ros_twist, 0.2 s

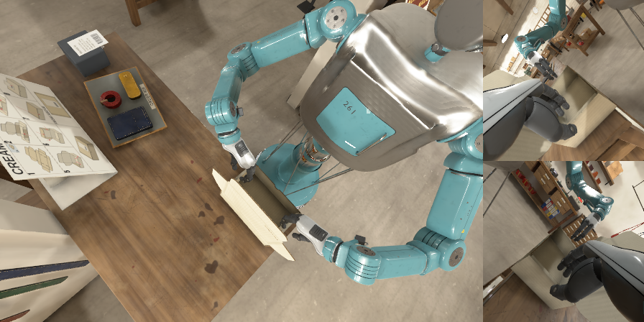R 479 -139 96, 18 16 -97, 0 99 16, 30, tips 15 26 125, 23 73 127, 4 68 125. L 487 103 97, 17 -17 -97, 5 99 -16, 30, tips 15 -25 124, 22 -73 127, 4 -68 125. Base. Camera 722 -53 822, -35 -14 -93, -71 69 16

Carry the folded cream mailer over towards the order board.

right_twist: {linear: {x: 0.004, y: 0.029, z: -0.035}, angular: {x: 0.22, y: 0.03, z: 0.08}}
right_gripper: {position: 0.028}
right_thumb: {thumb_x: 0.000, thumb_y: 0.000, thumb_z: 0.000}
right_index: {index_x: -0.004, index_y: -0.007, index_z: -0.005}
right_middle: {middle_x: 0.000, middle_y: 0.000, middle_z: 0.000}
left_twist: {linear: {x: 0.003, y: -0.027, z: -0.041}, angular: {x: -0.22, y: 0.00, z: -0.01}}
left_gripper: {position: 0.028}
left_thumb: {thumb_x: 0.000, thumb_y: 0.000, thumb_z: 0.000}
left_index: {index_x: -0.005, index_y: 0.007, index_z: -0.004}
left_middle: {middle_x: 0.000, middle_y: 0.000, middle_z: 0.000}
cmd_vel: {linear: {x: 0.000, y: 0.000}, angular: {z: 0.00}}
